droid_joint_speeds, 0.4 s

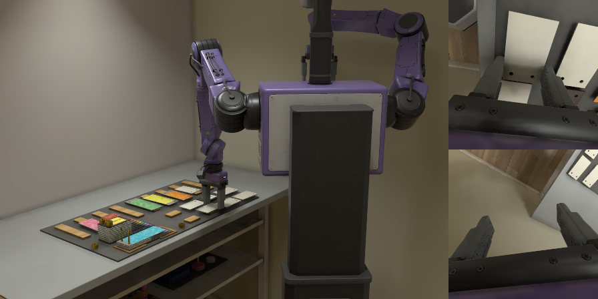R joints 143 19 60 82 102 113 -167, 484 -75 461, 0 0 -100, 0 100 0, 94. L joints 128 15 -4 120 136 9 166, 383 307 31, 0 0 -100, 63 77 0, 55. Torso joints 825. Base. Camera -1448 280 678, 97 -1 -24, -1 -100 -1

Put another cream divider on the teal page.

[0.00, -0.01, 0.00, -0.01, 0.00, 0.00, 0.00, 0.00, 0.17, 0.12, -0.15, 0.19, -0.28, -0.04, -0.36, 0.50, 0.000, 0.000, 0.000, 0.000]
